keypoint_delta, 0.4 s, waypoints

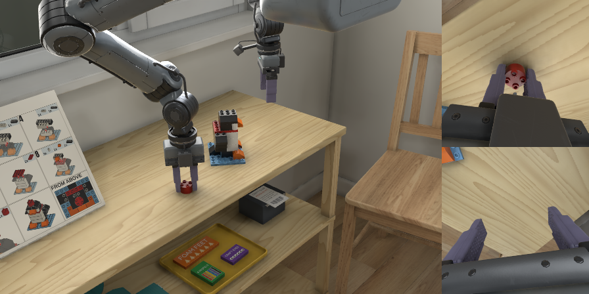R 125 597 1480, 0 100 0, -9 0 100, 94. L -108 701 1129, 0 100 1, -99 0 -15, 31. Base. Camera 719, -1 47 88, 100 3 0

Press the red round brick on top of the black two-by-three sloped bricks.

R500500500 L501487502531500504471500495 B500500500
